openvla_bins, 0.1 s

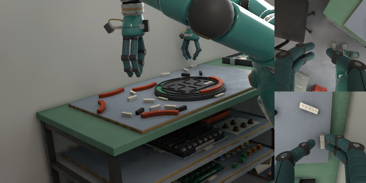R 280 -180 1942, 3 95 30, -68 -20 71, 21, tips 0 -19 146, 12 19 147, -12 18 147. L -1 -60 1025, 7 97 23, 35 -24 91, 24, tips 0 21 145, 12 -20 146, -12 -20 146. Base. Camera 463, -9 -96 -27

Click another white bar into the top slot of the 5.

129 131 132 128 128 128 42 128 128 128 128 128 128 128 128 128 128 128 128 128 128 128 47 128 128 128 128 128 128 128 128 128 128 128 128
